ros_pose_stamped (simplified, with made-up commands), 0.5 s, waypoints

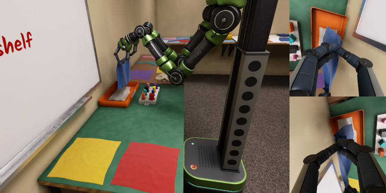R 675 -98 302, 40 -5 -91, -91 12 -41, 0, tips 0 -6 144, 12 7 146, -12 7 145. L 678 94 300, 40 4 -92, 91 10 40, 0, tips 0 6 143, 12 -8 145, -12 -8 145. Base. Camera 263 1164 614, 21 -86 -46, -98 -21 -6
right_pose: {position: {x: 0.6751, y: -0.0978, z: 0.3023}, orientation: {x: -0.645, y: 0.735, z: -0.154, w: 0.139}}
right_gripper: {position: 0.0000}
right_thumb: {thumb_x: 0.0000, thumb_y: -0.0057, thumb_z: 0.1437}
right_index: {index_x: 0.0115, index_y: 0.0072, index_z: 0.1459}
right_middle: {middle_x: -0.0115, middle_y: 0.0072, middle_z: 0.1450}
left_pose: {position: {x: 0.6779, y: 0.0942, z: 0.3000}, orientation: {x: 0.652, y: 0.730, z: 0.153, w: 0.137}}
left_gripper: {position: 0.0000}
left_thumb: {thumb_x: 0.0000, thumb_y: 0.0061, thumb_z: 0.1432}
left_index: {index_x: 0.0115, index_y: -0.0076, index_z: 0.1451}
left_middle: {middle_x: -0.0115, middle_y: -0.0080, middle_z: 0.1452}
base: {forward: 0.0000, left: 0.0000, turn_left: 0.000}

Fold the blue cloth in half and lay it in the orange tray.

right_pose: {position: {x: 0.6733, y: -0.0997, z: 0.2880}, orientation: {x: -0.649, y: 0.732, z: -0.153, w: 0.139}}
right_thumb: {thumb_x: 0.0000, thumb_y: -0.0027, thumb_z: 0.1425}
right_index: {index_x: 0.0115, index_y: 0.0035, index_z: 0.1445}
right_middle: {middle_x: -0.0115, middle_y: 0.0063, middle_z: 0.1449}
left_pose: {position: {x: 0.6731, y: 0.0921, z: 0.2836}, orientation: {x: 0.652, y: 0.730, z: 0.153, w: 0.137}}
left_gripper: {position: 0.0004}
left_thumb: {thumb_x: 0.0000, thumb_y: 0.0050, thumb_z: 0.1432}
left_index: {index_x: 0.0115, index_y: -0.0056, index_z: 0.1444}
left_middle: {middle_x: -0.0115, middle_y: -0.0069, middle_z: 0.1448}
base: {forward: 0.0000, left: -0.0001, turn_left: 0.000}
